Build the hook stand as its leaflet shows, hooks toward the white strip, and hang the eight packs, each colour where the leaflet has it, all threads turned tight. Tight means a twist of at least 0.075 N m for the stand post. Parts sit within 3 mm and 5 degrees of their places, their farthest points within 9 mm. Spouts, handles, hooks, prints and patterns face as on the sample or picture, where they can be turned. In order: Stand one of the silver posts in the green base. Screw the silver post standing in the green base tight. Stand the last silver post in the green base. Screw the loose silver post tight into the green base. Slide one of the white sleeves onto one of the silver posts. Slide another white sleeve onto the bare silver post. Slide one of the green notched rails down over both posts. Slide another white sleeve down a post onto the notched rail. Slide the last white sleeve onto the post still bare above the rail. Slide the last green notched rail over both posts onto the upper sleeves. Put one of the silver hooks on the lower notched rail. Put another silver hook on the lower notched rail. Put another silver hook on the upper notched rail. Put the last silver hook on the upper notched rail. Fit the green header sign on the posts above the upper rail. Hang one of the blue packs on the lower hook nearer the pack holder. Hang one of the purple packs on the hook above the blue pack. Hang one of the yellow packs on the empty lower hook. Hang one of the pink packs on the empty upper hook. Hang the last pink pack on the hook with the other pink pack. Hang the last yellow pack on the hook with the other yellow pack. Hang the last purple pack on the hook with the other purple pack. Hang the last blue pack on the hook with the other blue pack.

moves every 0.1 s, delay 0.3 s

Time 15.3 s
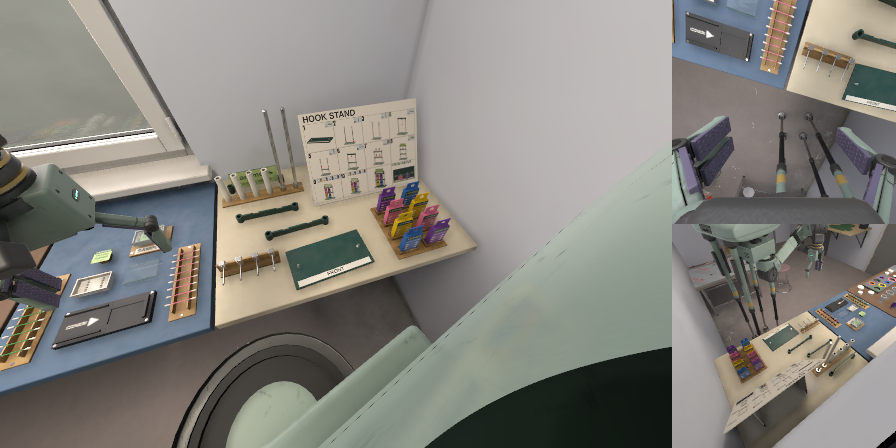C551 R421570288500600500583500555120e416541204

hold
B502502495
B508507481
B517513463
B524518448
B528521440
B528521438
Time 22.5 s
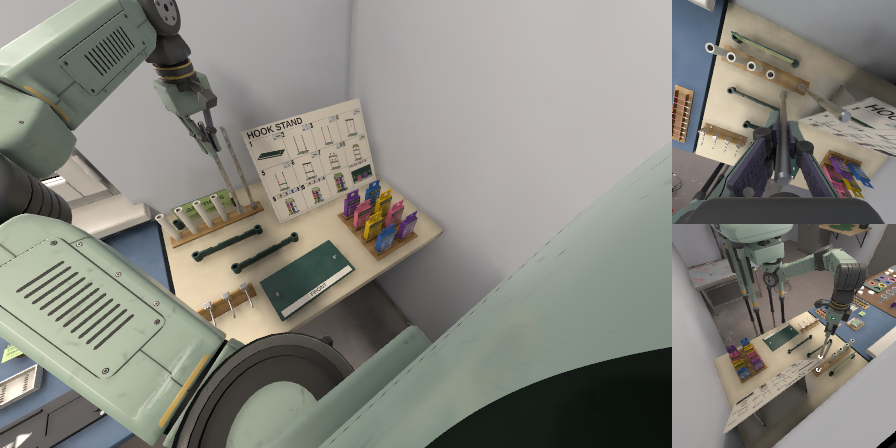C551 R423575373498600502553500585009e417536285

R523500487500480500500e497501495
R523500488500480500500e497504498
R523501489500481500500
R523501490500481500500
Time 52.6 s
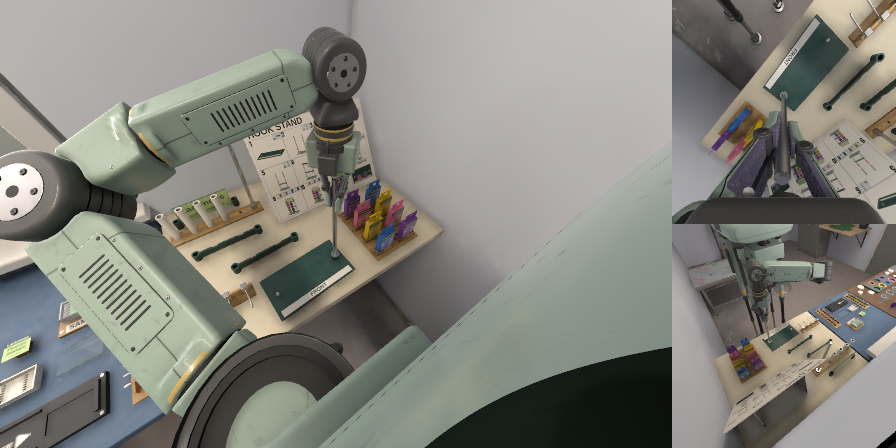C551 R497585338500600500406500534009e419546297

R500500500500519500500e500493496
R500500500500518500500
R500500500500518500500
R500500500500519500500e501502502
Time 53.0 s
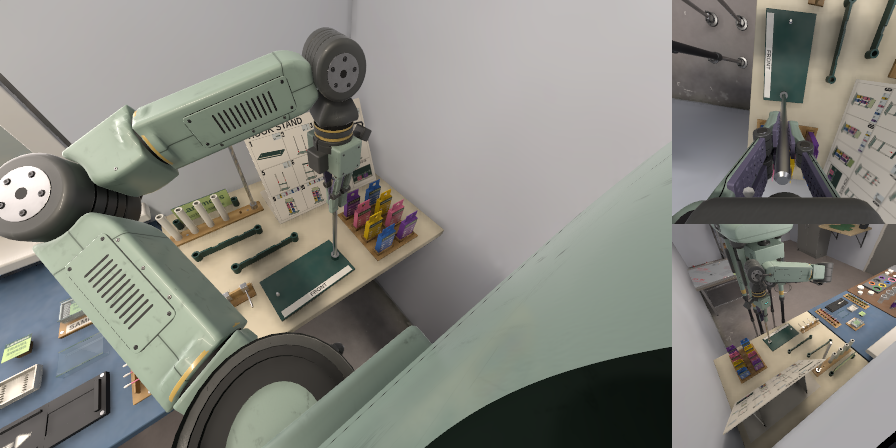C551 R497585338500600500435500576009e419548298

R500500500500531500500e501497499
R500500500500545500500e501495498
R500500500500552500500e501500501
R500501500500553500500e500498499
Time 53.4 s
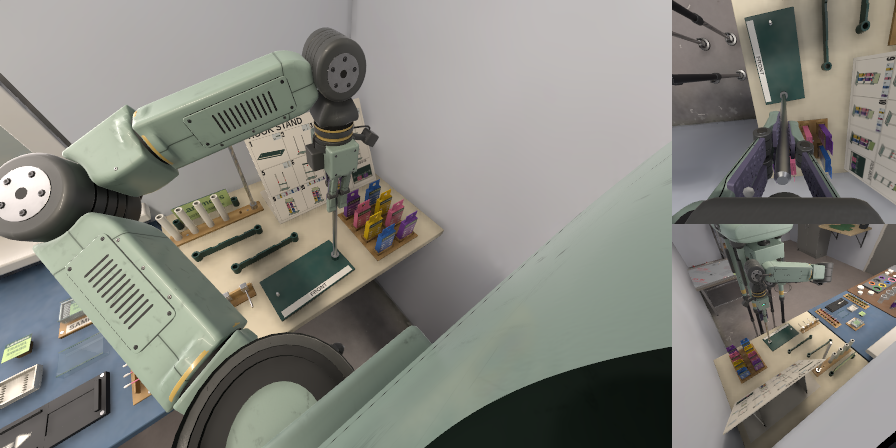C551 R497585338500600500460500592009e419548298

R500501500500554500500e500500500
R500501500500554500500e500500500
R500501500500552500500e500498499
R500501500501553500500e501501501
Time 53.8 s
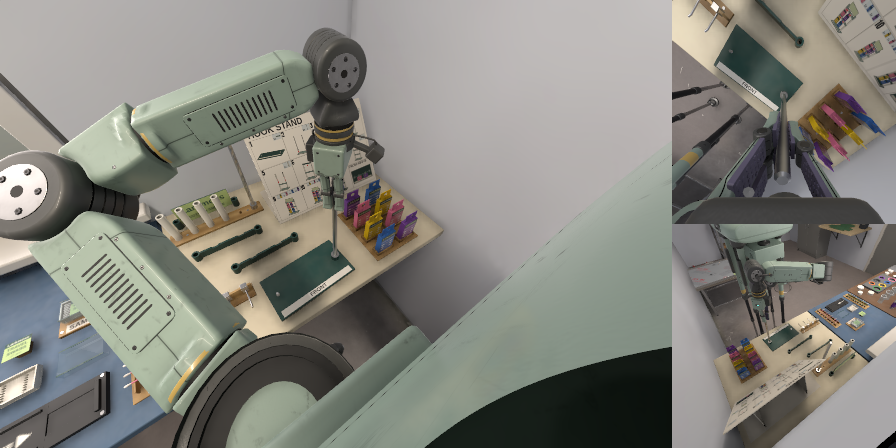C551 R497585338500600500534500594009e419547298

R500501500501553500500e500499499
R500500500500551500500e500502501
R500500500500539500500e500500500
R500500500500526500500e500495497
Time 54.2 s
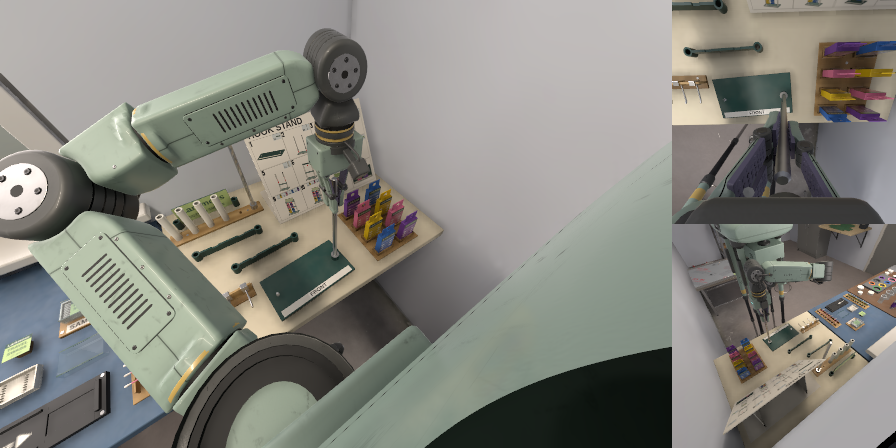C551 R497585338500600500590500544009e419547298

R500500500500519500500
R500500500500517500500
R500500500500517500500
R500500500500520500500e499504502
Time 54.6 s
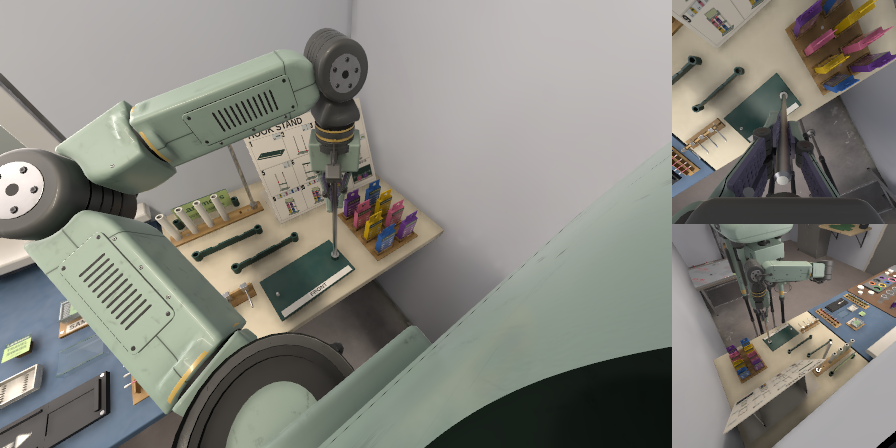C551 R497585338500600500600500494009e419546297

R500500500500532500500e500498499
R500500500500541500500e500504502
R500500500500530500500
hold
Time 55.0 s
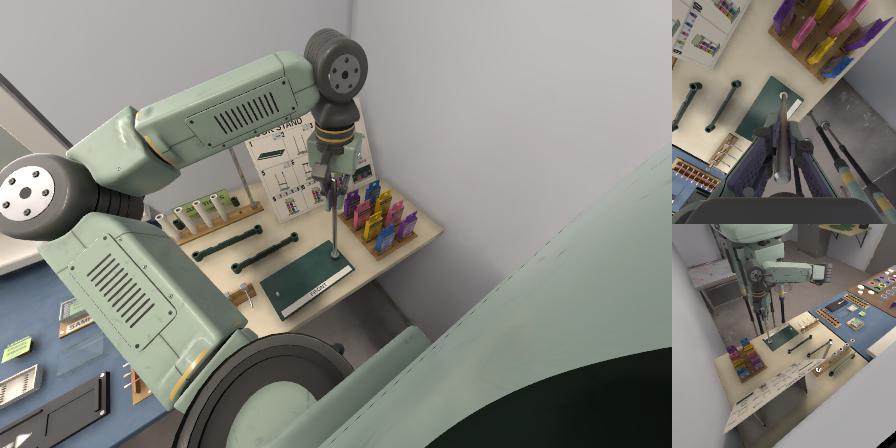C551 R497585337500600500594500465009e419548299

R500500500500502500500
hold
hold
R500500500500500500510
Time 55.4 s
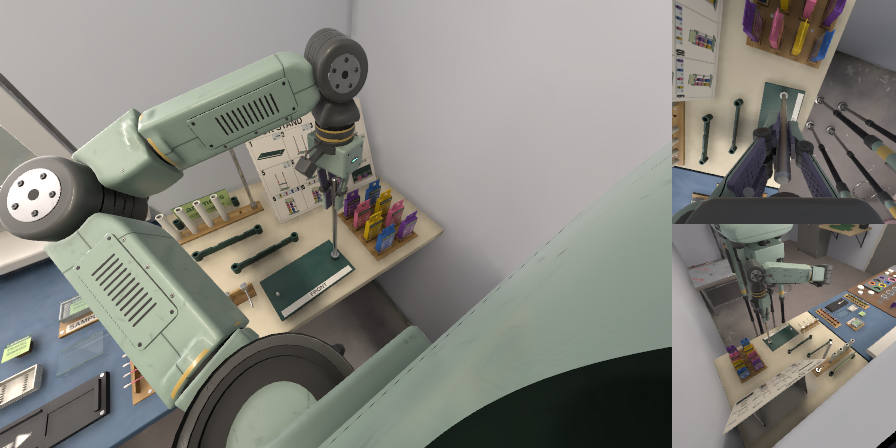C551 R497585337500600500576500435009e419550299

R500500500500500500509
hold
hold
R500500500500496500500
R500500500500478500500
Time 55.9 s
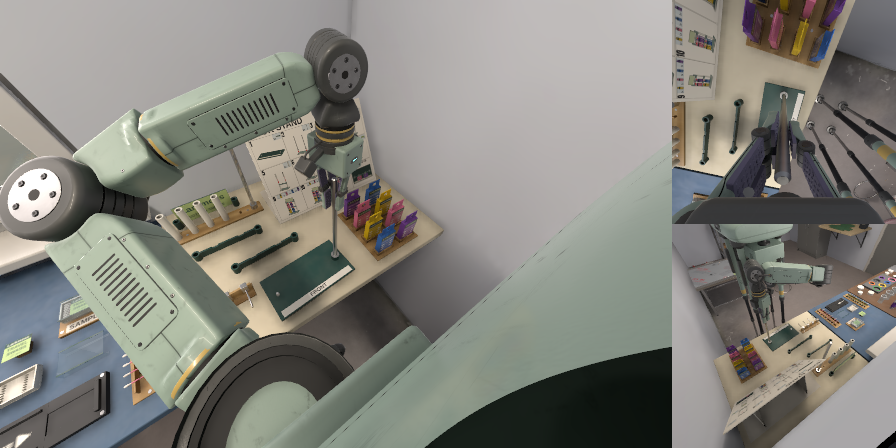C551 R497585337500600500576500435015e420550299

R500500500500459500500
R500500500500449500500e501473484
R500500500500446500500
R500500501500447500500e500486491
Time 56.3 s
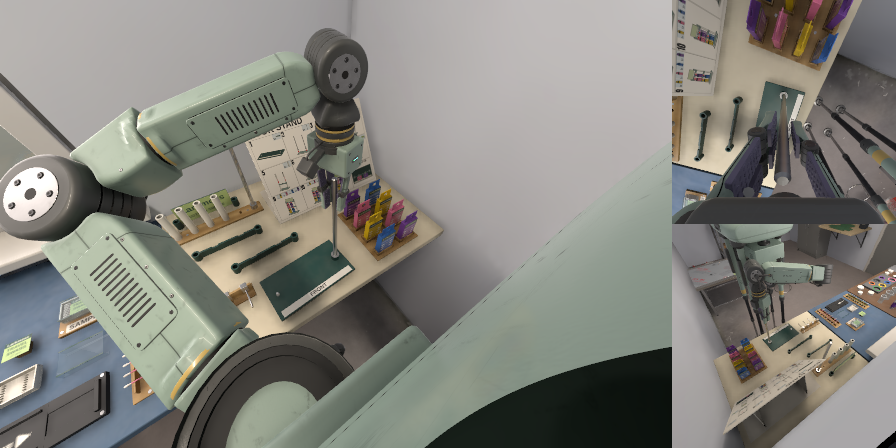C551 R497585337500600500584500445018e419548298

R500500501500446499500e500495496
R500500501500446500500e499500499
R499500500500447500500e500501500
R500500500500447500500e500498499
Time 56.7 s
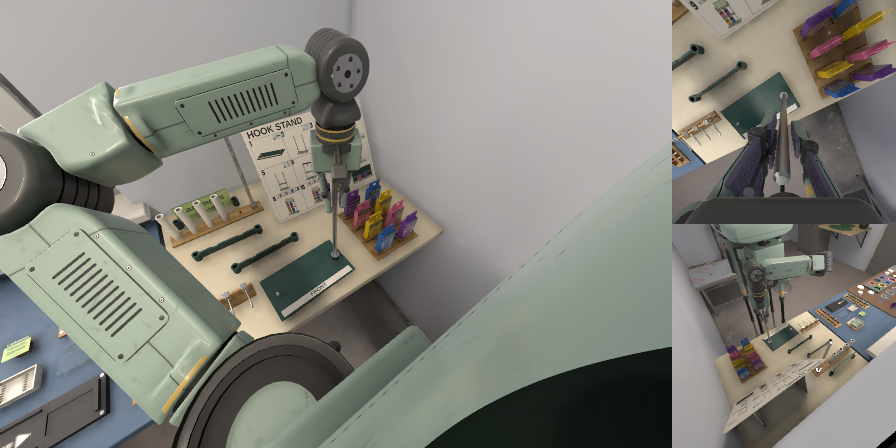C551 R497585338500600500598500518018e420539293

R500500500500447500500e499500500
R500500500500447500500e499504502
R500500500500447500500e500501500
R499500500500447500500e500501500
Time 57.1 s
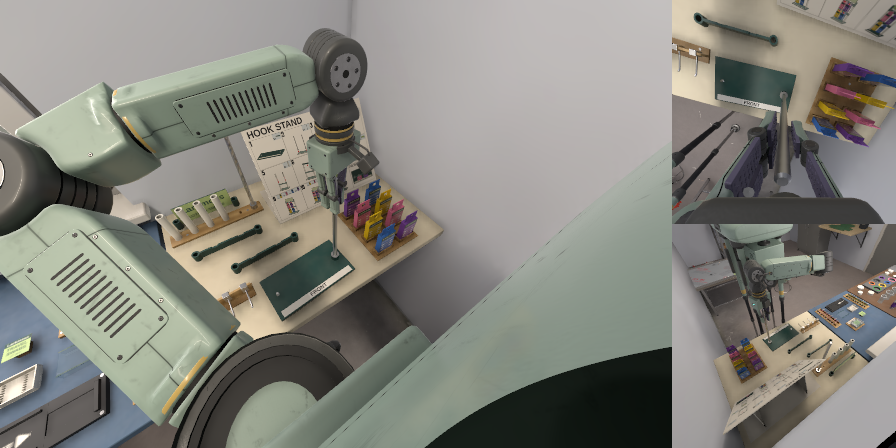C551 R497585338500600500557500582018e420538293

R499500500500447500500e500499499
R500500500500447500500e500500500
R500500500500448500500e500500500
R500500500500447500500e501497498
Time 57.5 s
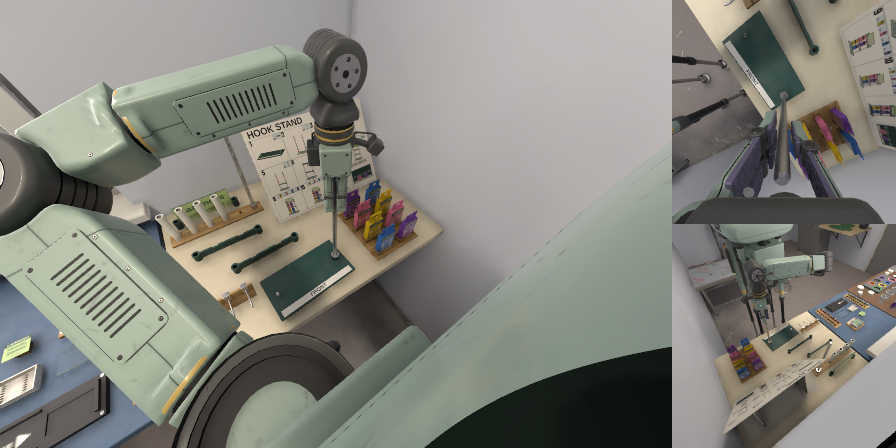C551 R497585338500600500483500599018e420539293

R499500500500446500500e500499499
R500500500500447500500e499504502
R500500499500447500500e500501501
R500500499500448500500e500501501
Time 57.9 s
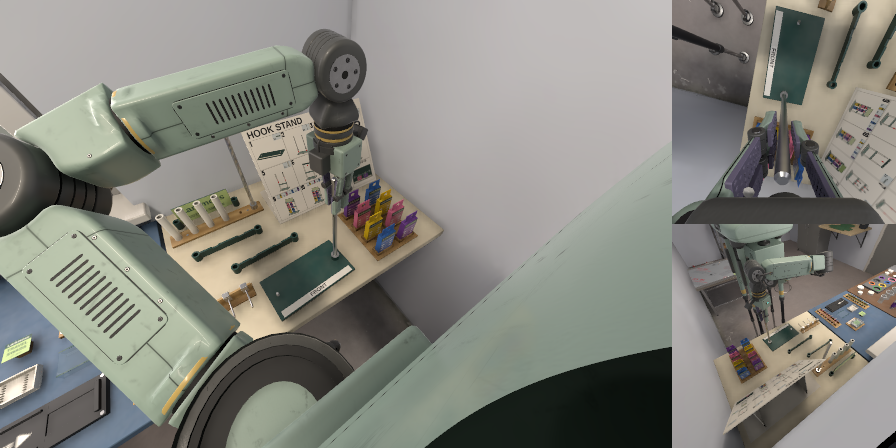C551 R497585338500600500419500558018e420538292

R500500499500447500500e501498499
R500500500500447500500e501499500
R500500500500447500500e501500500
R500500500500446500500e501497499
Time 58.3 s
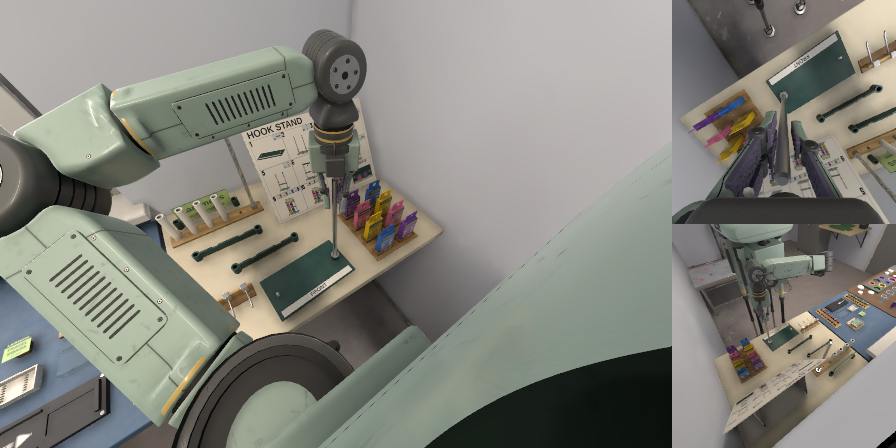C551 R497585337500600500401500485018e419539293

R500500500500446500500e501499500
R501500500500446500500e501493497
R501500500500450500500e502491495
R500500500500469500500
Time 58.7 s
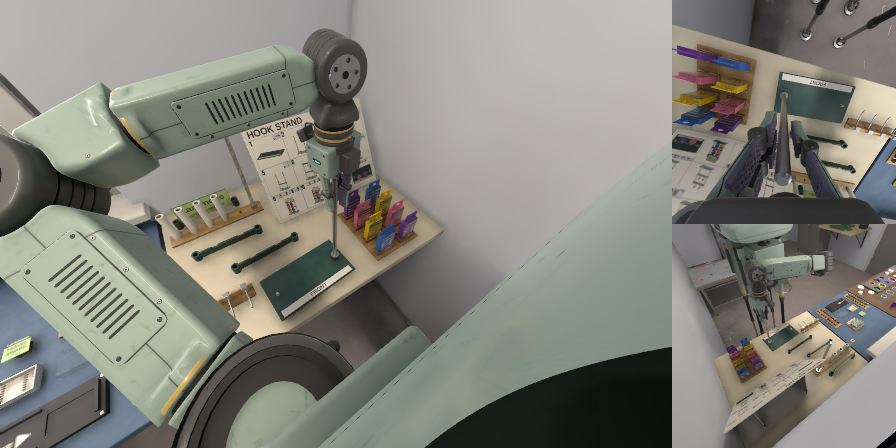C551 R497585337500600500440500420018e420538292

hold
R500500500
R500500500500500500482
hold
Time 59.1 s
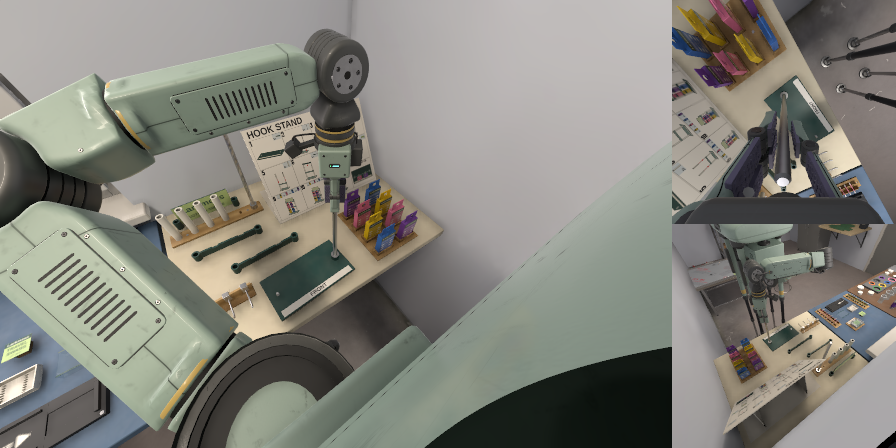C551 R497585337500600500502500400018e421535291

hold
hold
hold
hold
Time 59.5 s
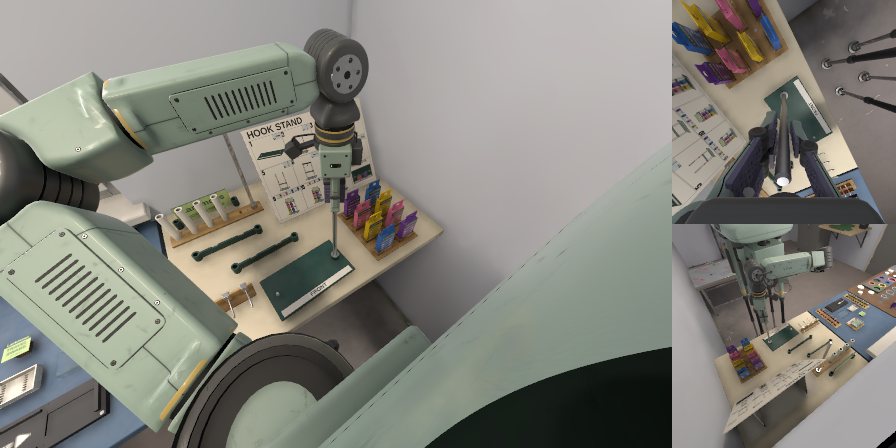C551 R497585337500600500503500400014e421535290

hold
hold
hold
hold
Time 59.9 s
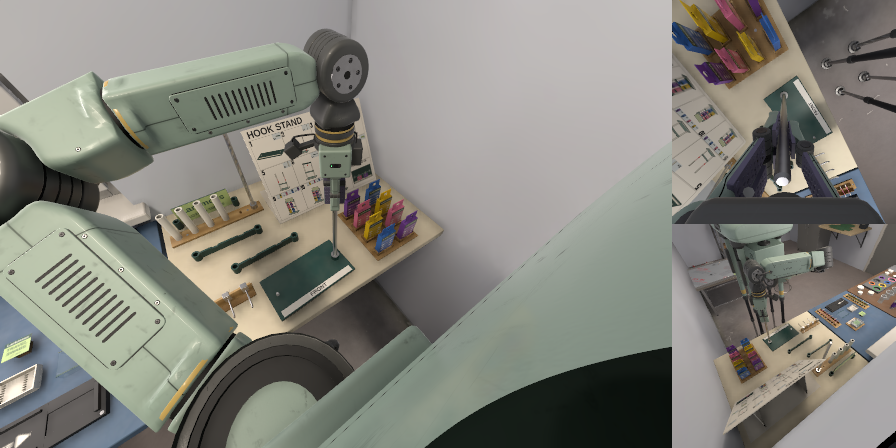C551 R497585337500600500503500400010e421535290

R500500500500522500500e497514508
R500500500500543500500
R500500500499552500500
R500500500500552500500e498527516
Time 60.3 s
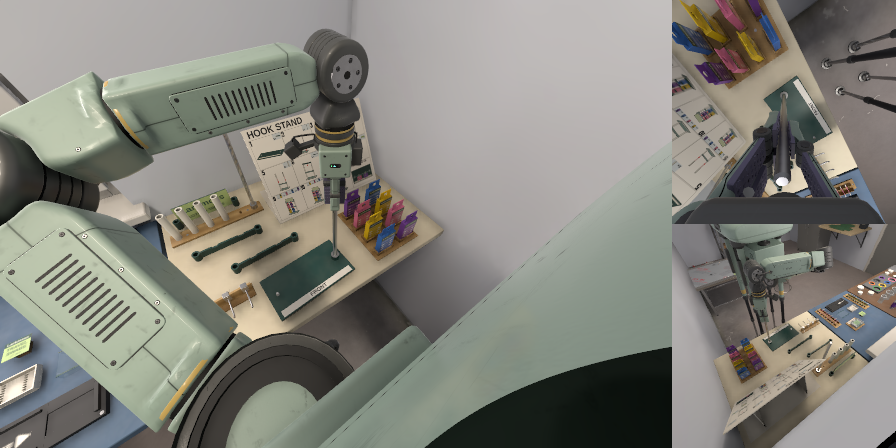C551 R497585337500600500503500400009e421535290

R500500500500552500500e499514508
R500500501500553500500e500505503
R500500500500552500500e500501500
R500500500500552500500e500498499
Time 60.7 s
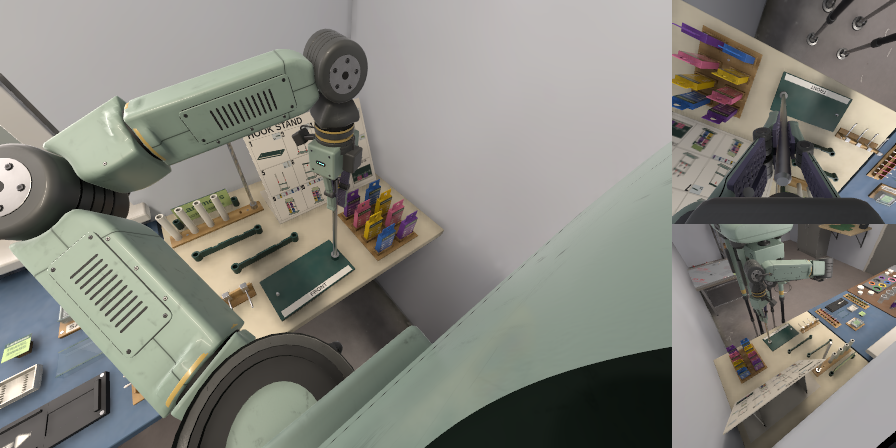C551 R497585337500600500439500421009e419546297

R500500500500553500500e500500500
R500500500500554500500e501499500
R500500501500554500500e501500501
R500500501500553500500e501499500
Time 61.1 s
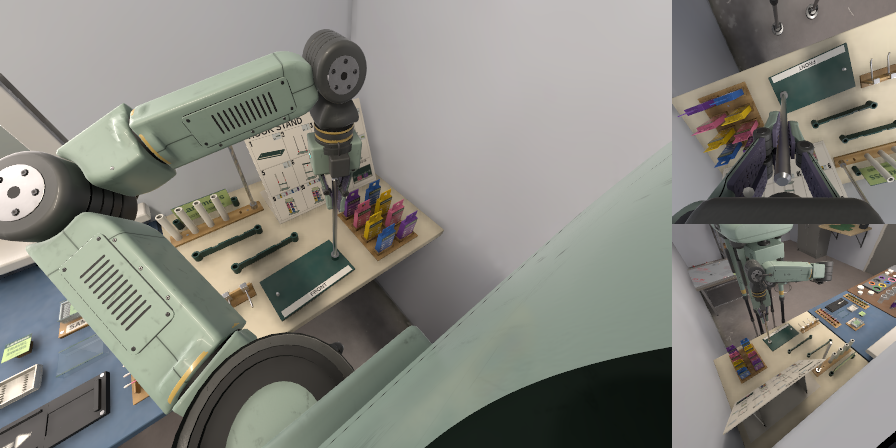C551 R497585337500600500401500486009e419547297

R500500500500553500500e501504503
R500500500500553500500e501502502
R500500500500553500500e501498500
R500500500500552500500e501500501
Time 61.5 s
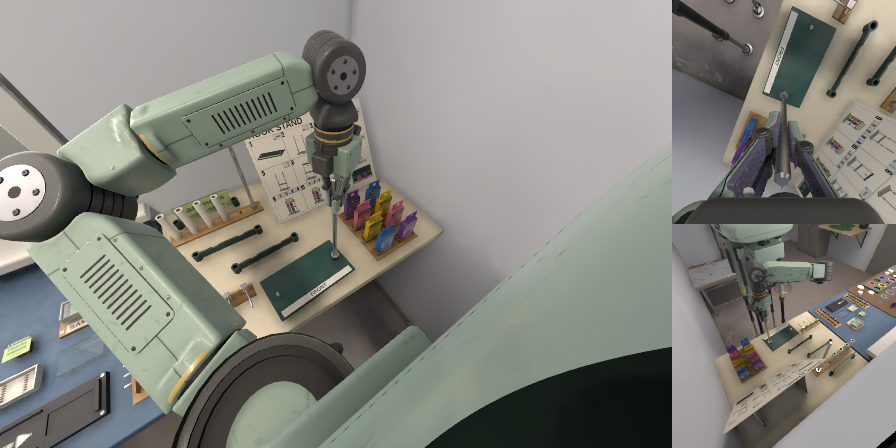C551 R497585338500600500420500559009e419547297

R500500500500552500500e501498500
R500500500500554500500e501499500
R500500500500553500500e500500500
R500500500500552500500e501498500
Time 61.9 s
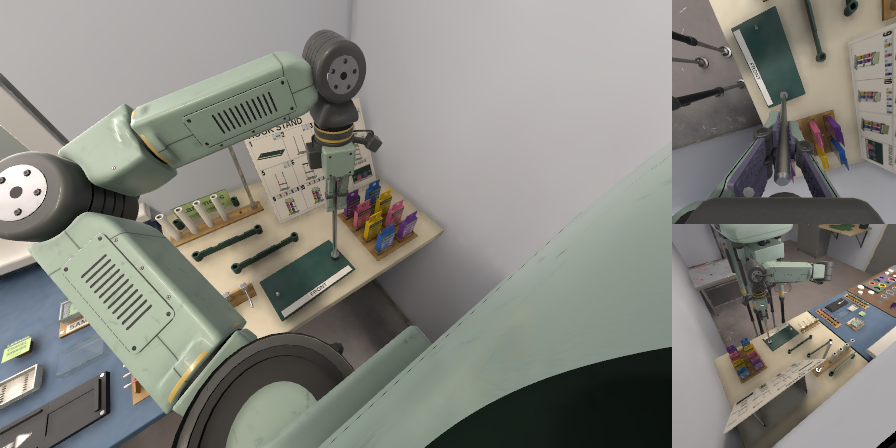C551 R497586338500600500484500599009e419547298

R500500500500552500500e500501501
R500500500501553500500e500499499
R500500500500553500500e500503502
R500500500500553500500e500500500
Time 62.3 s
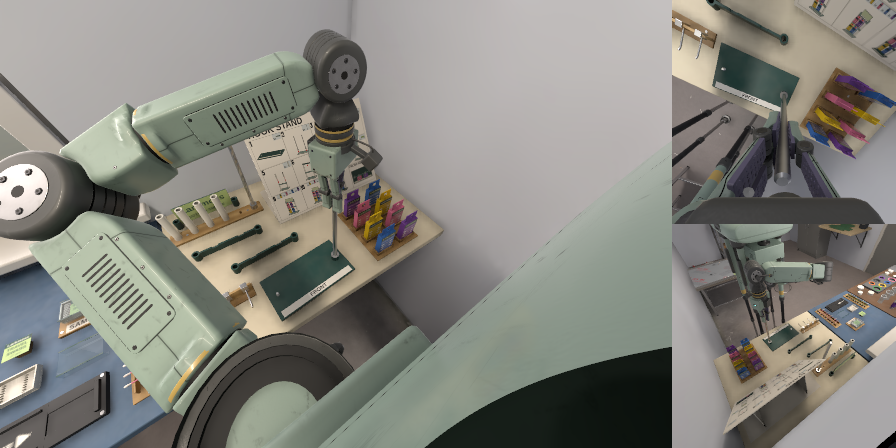C551 R497586338500600500558500582009e419547298

R500500500500554500500e500501501
R500500500500500500500e500500500
hold
hold
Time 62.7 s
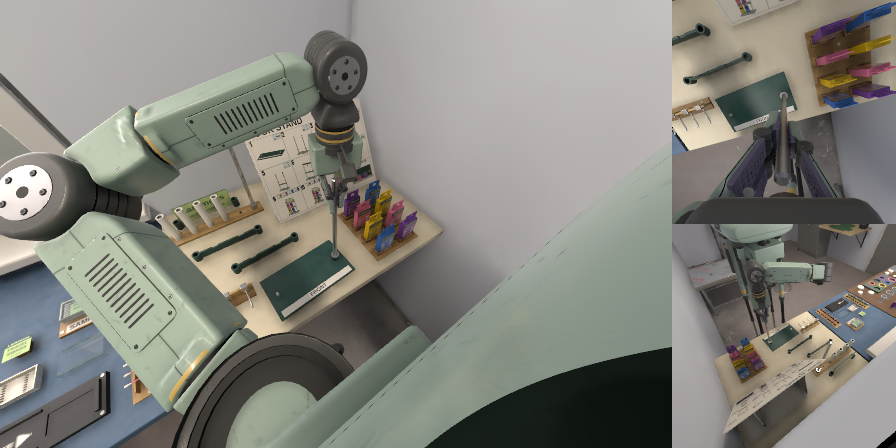C551 R497586338500600500598500518009e419547298

hold
hold
R500500500500502500500
R500500500500511500500e500500500
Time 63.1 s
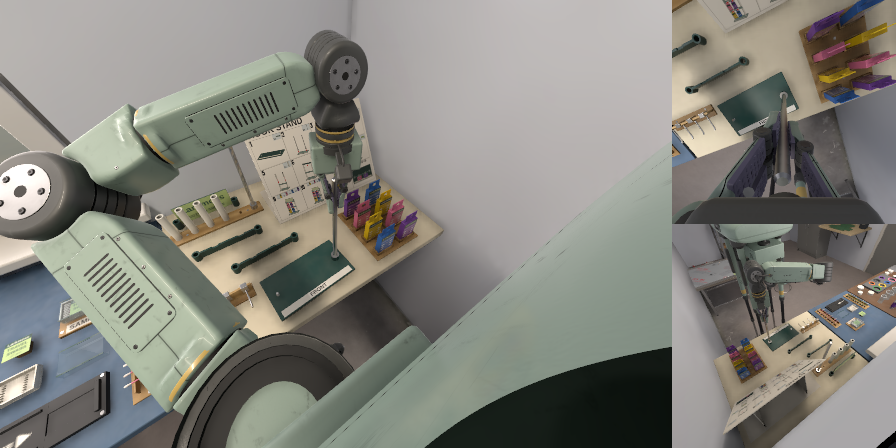C551 R497586338500600500598500518009e419547298

R500500500500522500500e500495497
R500500500500527500500
R500500500500528500500e499505502
R500500500500528500500e500498499
R500500500500526500500e500495497
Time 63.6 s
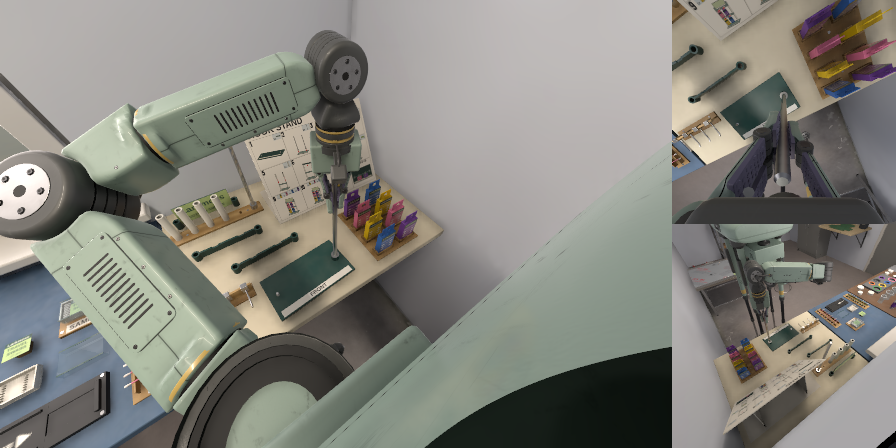C551 R497586338500600500600500502009e419547298

R500500500500517500500
hold
hold
R500500500500501500513
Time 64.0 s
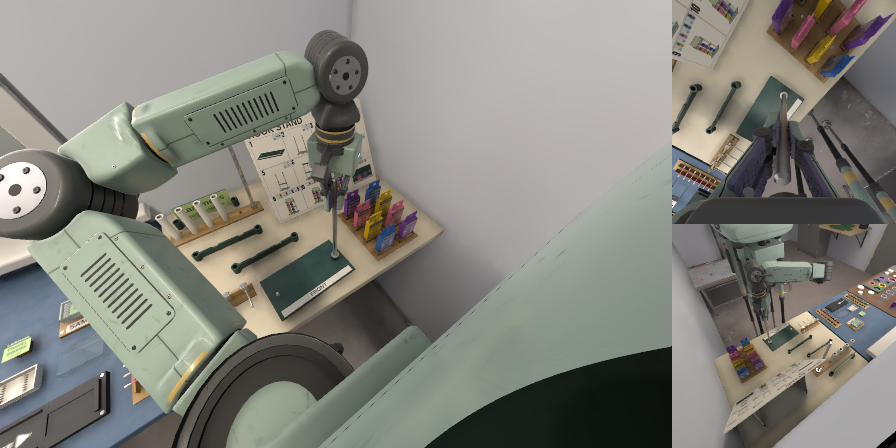C551 R497586338500600500593500464009e419546298

hold
hold
hold
R500500500500496500511
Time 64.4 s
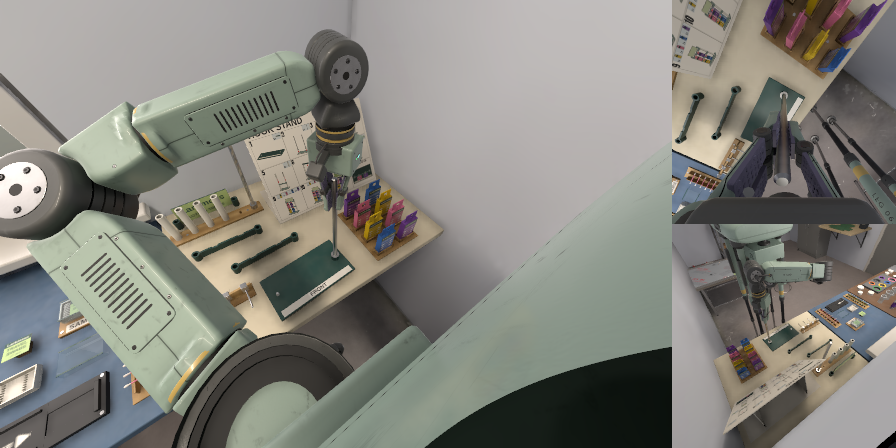C551 R497585337500600500591500458010e420546298

R500500500500480500500
R500500500500464500500
R500500500501455499500
R500500500501454500500e500485490
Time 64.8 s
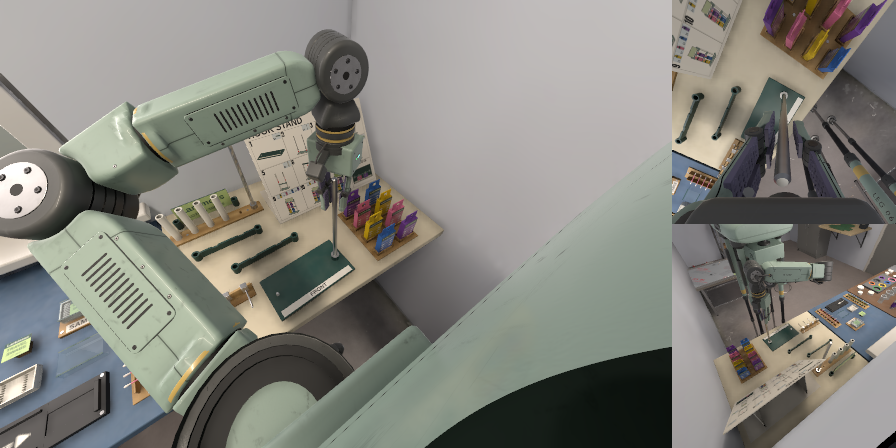C551 R497585338500600500592500460026e420546298

R499500500500453500500e501491495
R500500501500453500500e500497499
R500500501500453500500e500499499
R500500500500457499500e500506503
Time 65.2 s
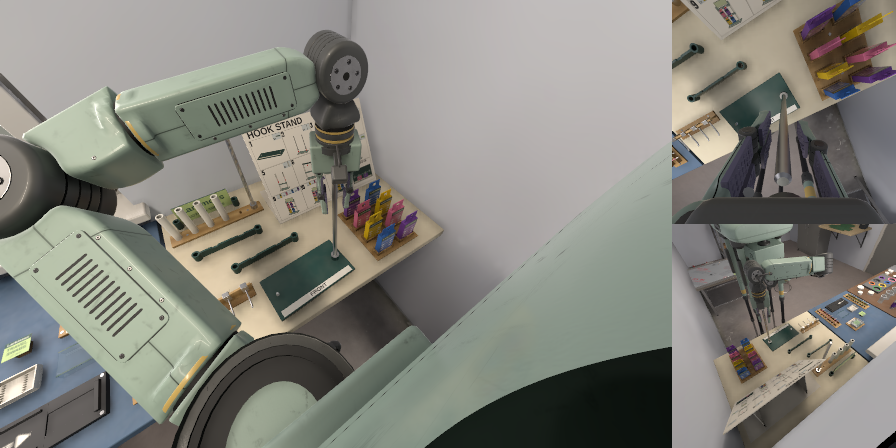C551 R497586338500600500598500518034e420539293

R500500500500472500500
R500500500500490500500e499505503
hold
hold
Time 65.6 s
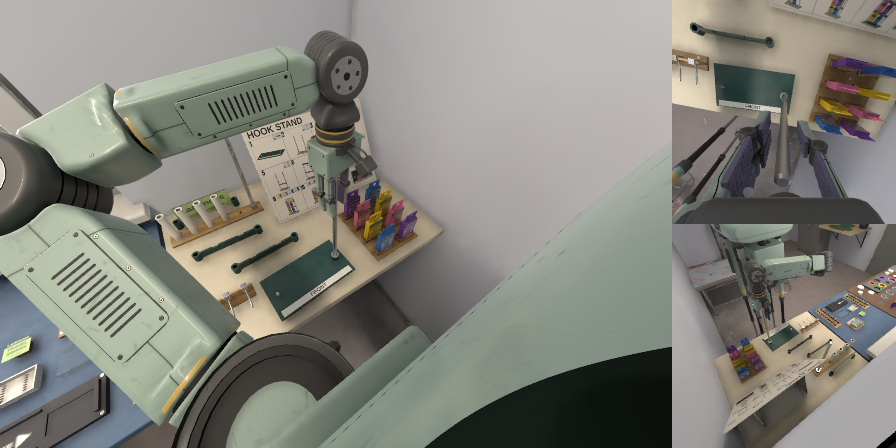C551 R497586338500600500566500575034e420539293

R492500506500500500500
R483500512500500500497
R475500518500501500500
R470500521500502500500
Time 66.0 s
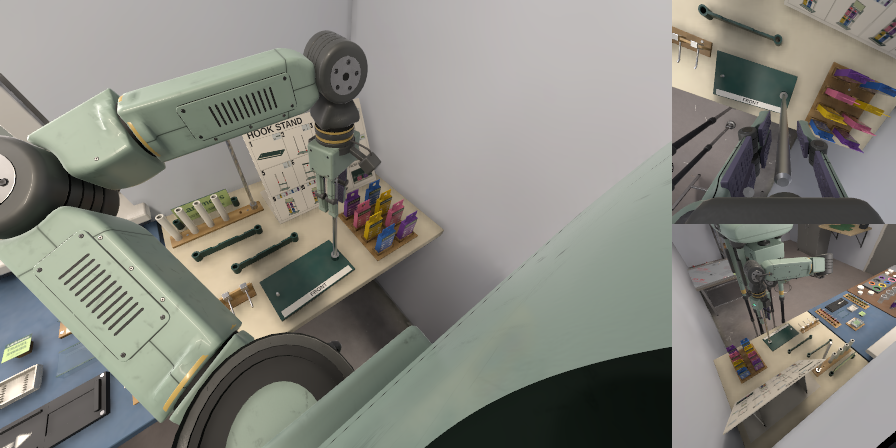C551 R497586338500600500559500581034e420541294

R463500524500504500500
R457500527500506500500
R454500528500507500500
R454500529500508500500e494507495
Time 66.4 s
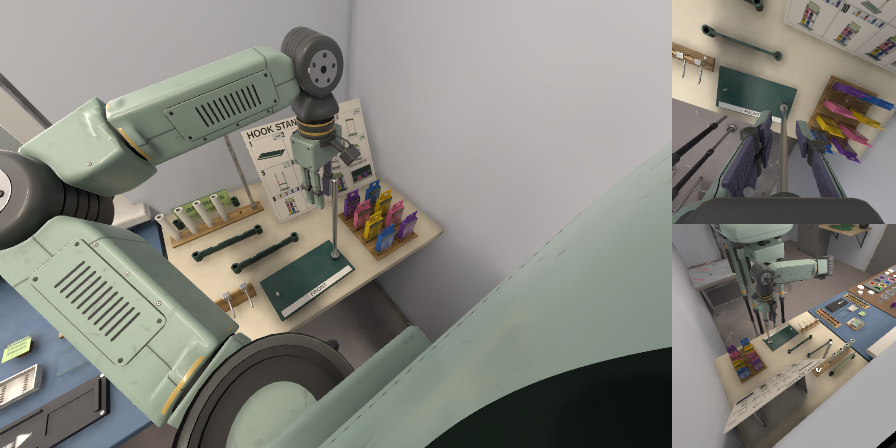C551 R488586344500600500560500580031e417544292

R454500529500508500500e498494492
R454500529501507501500e500492494
R454500528501506501500
R453500529501507501500
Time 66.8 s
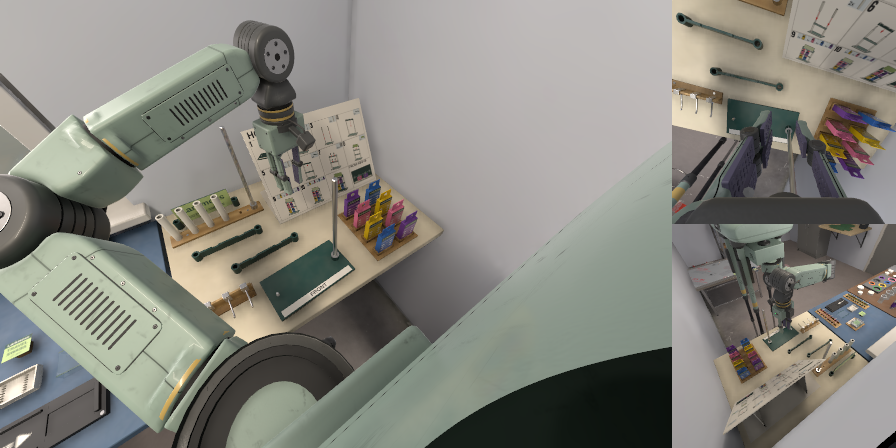C551 R469586356501600499567500574031e413549289

R454501529501507501500
R457500527501506501500
R466500524501505501500
R475500521501504501500
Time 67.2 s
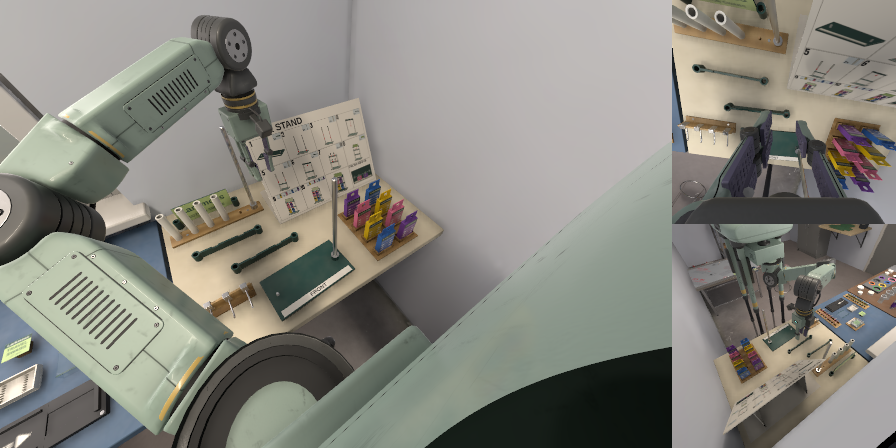C551 R449586368501600499574500567031e413548289

R486500514
R493499508501501501500
R498499504
hold
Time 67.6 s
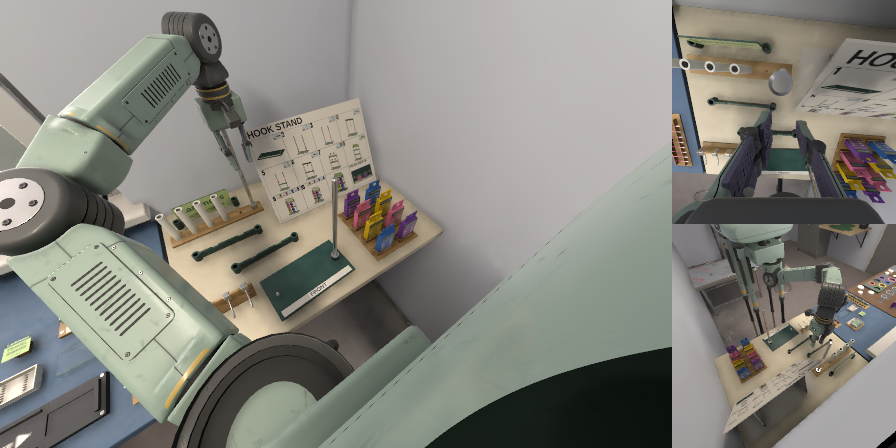C551 R434586378501600499579500561031e416550294

hold
hold
hold
R496500506
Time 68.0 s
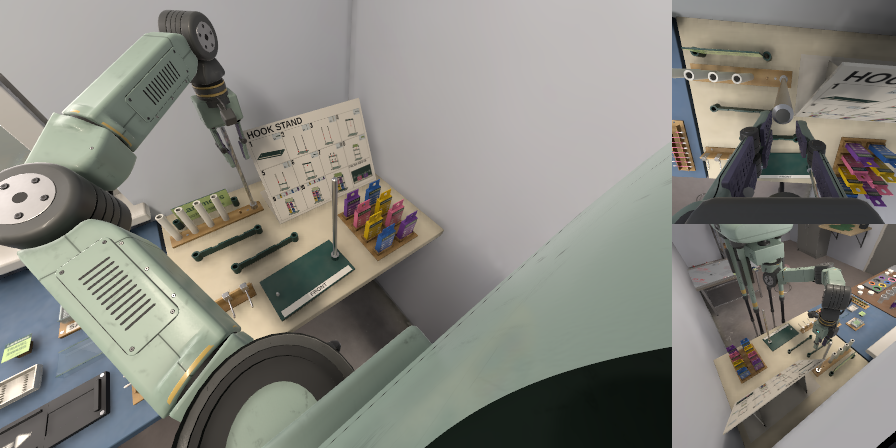C551 R432586381500600500580500560031e417550295

R492501512500500500496
R489501515
R487501516
R488500515
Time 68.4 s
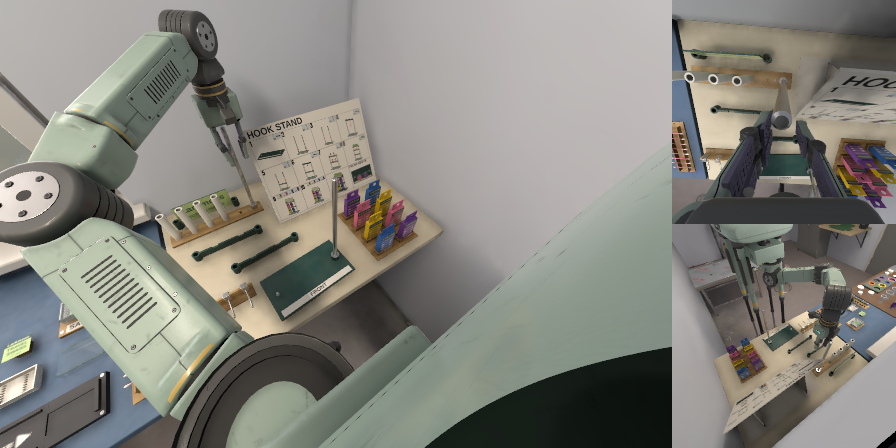C551 R431586382500600500580500560031e417550296

R491500513
R495500507
hold
hold
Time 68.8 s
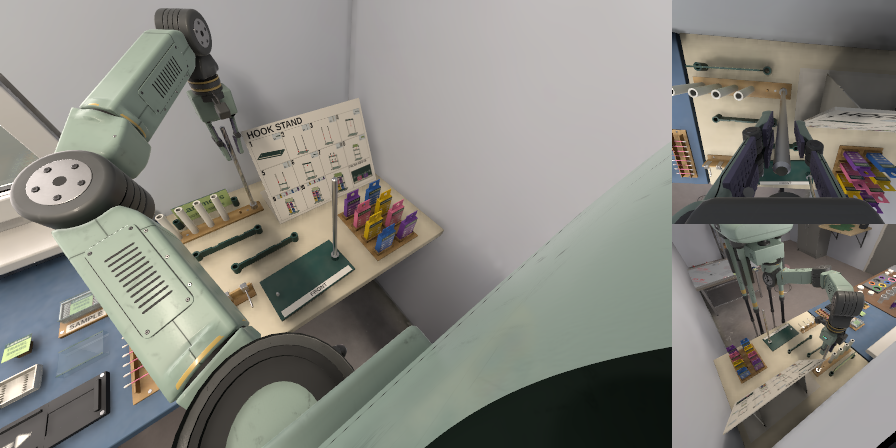C551 R426586389500600500580500560027e421550302

R500500500500500500474
hold
hold
hold
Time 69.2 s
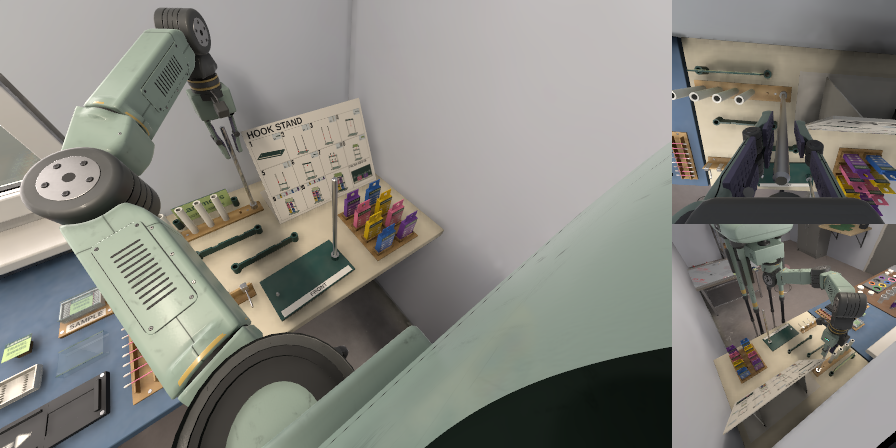C551 R425586390500600500580500560027e423550303

hold
hold
hold
hold
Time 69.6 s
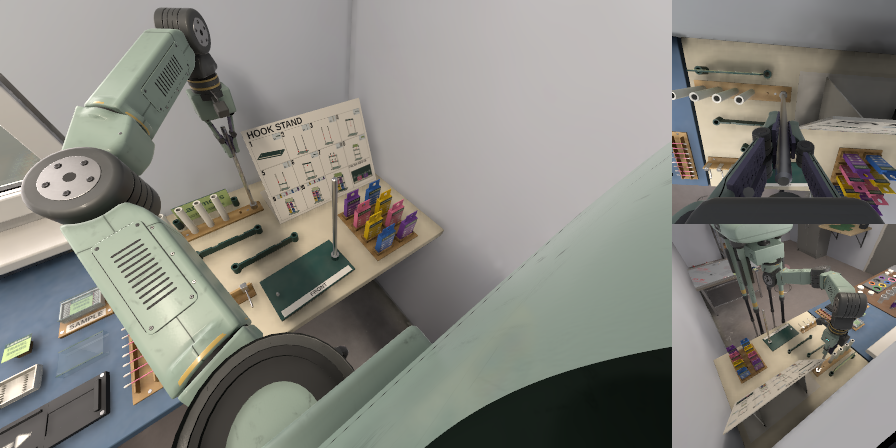C551 R425586390500600500580500560010e423550303

hold
hold
R500490500
R500482500501499500500
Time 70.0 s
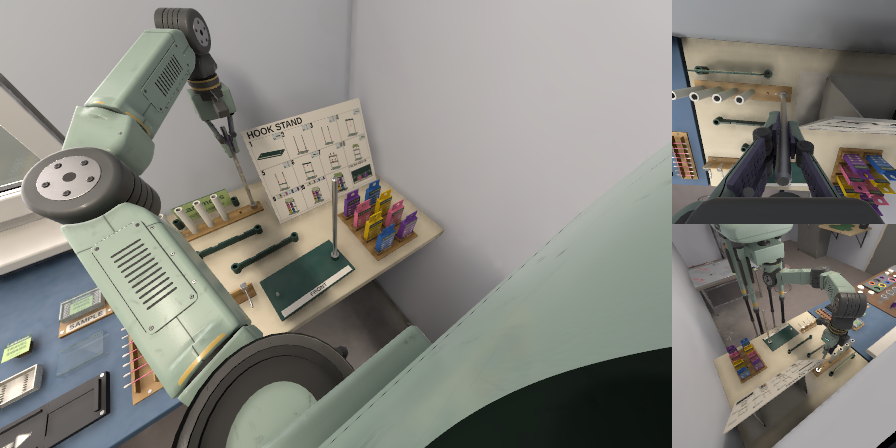C551 R425586390500600500580500560009e423550303

R501481498501496500500
R503487495500493500500
R504492491499488500500
R505495487500484500500
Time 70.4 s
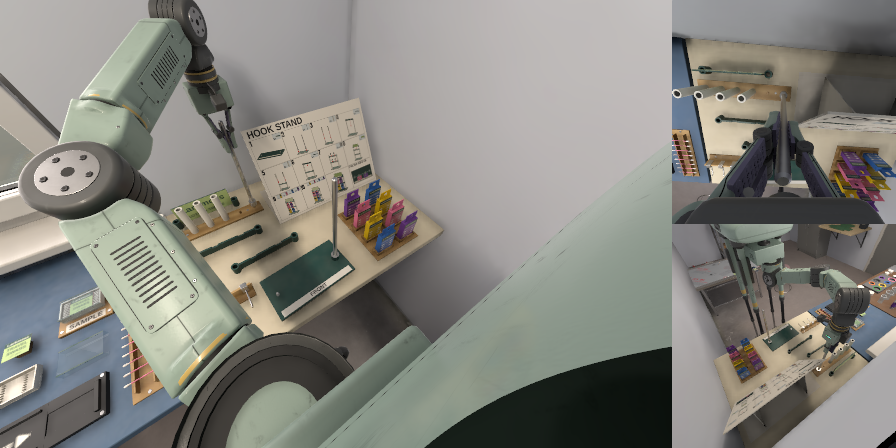C551 R425581390500600500579500561009e424548304

R506497484500482500500
R506498483500481499500
R507498484499481499500
R507498484499481499500
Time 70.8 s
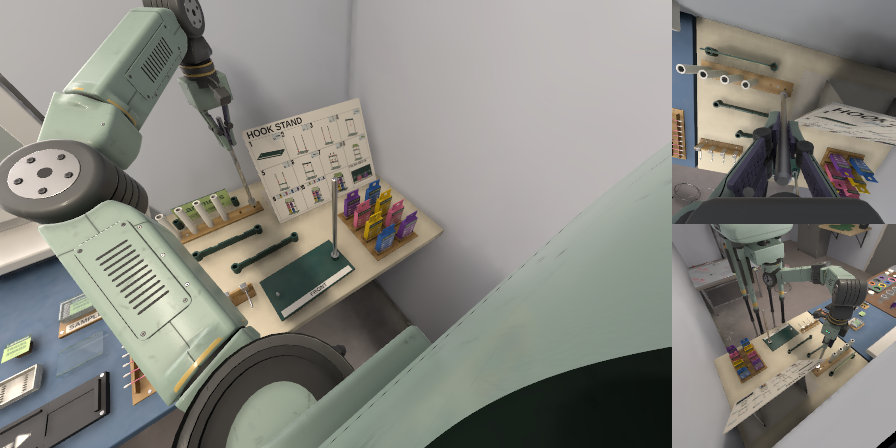C551 R427578385500600500566500575009e422546301

R507498483500481500500
R507499483500481500500
R506499483499481500500
R507499483499480499500
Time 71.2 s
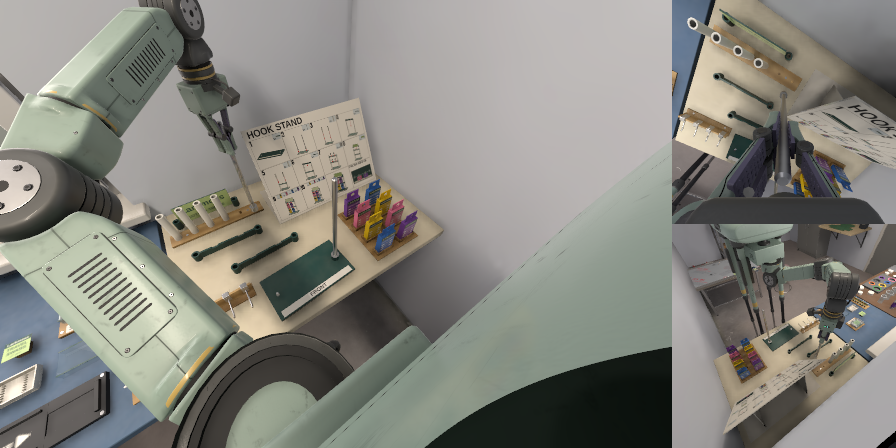C551 R430578378500600500542500591009e418545294

R507498483500481499500
R507498483500481499500
R507499483500481500500
R507500483500481500500
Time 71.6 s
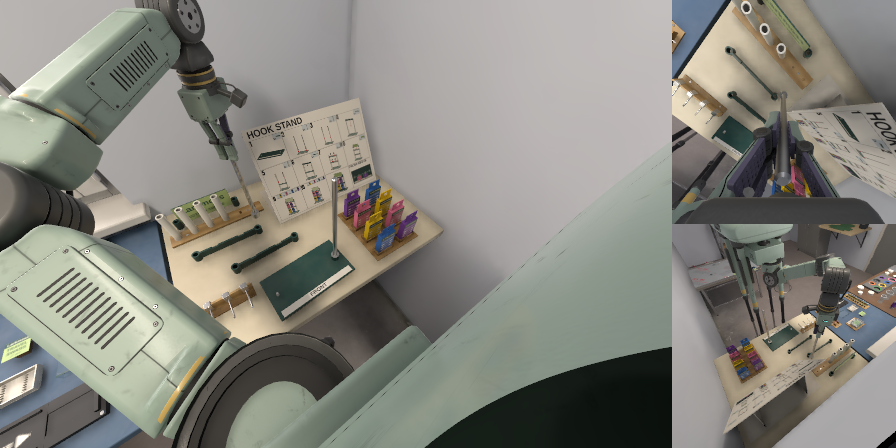C551 R433577371501600500515500599009e415543288

R507499483499481500500
R507499483499480499500
R507499483500480499500
R506499483500481500500
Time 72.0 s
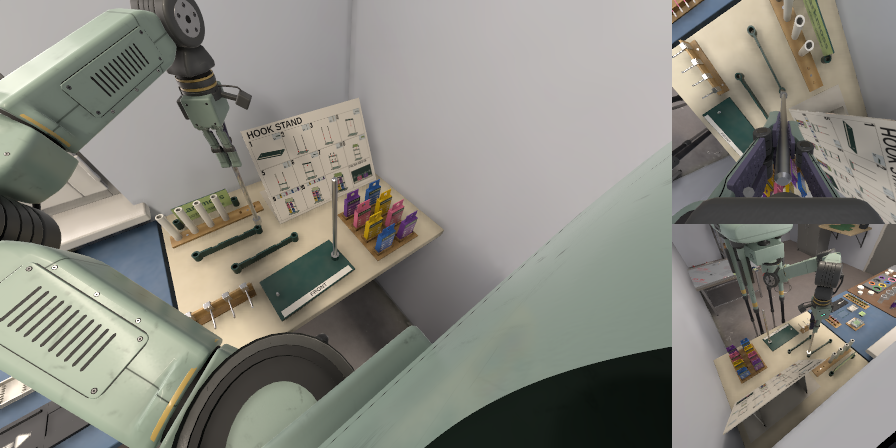C551 R436577364500600501487499599009e412541280

R507499483500482500500
R508499483500481500500
R507499483500481499500
R507499482499480499500e495503488
